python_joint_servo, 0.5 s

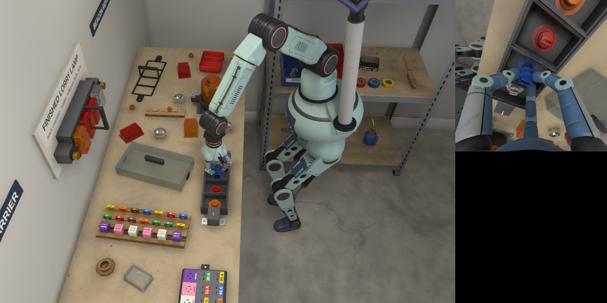R joints -34 39 94 -8 41 50, 429 305 65, 1 -1 -100, 99 -17 1, 20, tips 0 -30 147, 12 4 147, -10 5 147. Torso joints 271. Base. Camera 506 1306 1323, -8 -65 -76, -99 12 0
arm.servo_j([-0.599, 0.672, 1.637, -0.136, 0.716, 0.870])
arm.gripper.move(0.020)
arm.move_thumb(0.000, -0.030, 0.147)
arm.move_index(0.012, 0.004, 0.147)
arm.move_middle(-0.010, 0.005, 0.147)
torso.move(0.271)
base.move(0.000, 0.000, 0.000)

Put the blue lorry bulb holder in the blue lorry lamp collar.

arm.servo_j([-0.617, 0.687, 1.674, -0.233, 0.634, 0.969])
arm.gripper.move(0.005)
arm.move_thumb(0.000, -0.024, 0.145)
arm.move_index(0.009, -0.001, 0.144)
arm.move_middle(-0.008, 0.001, 0.145)
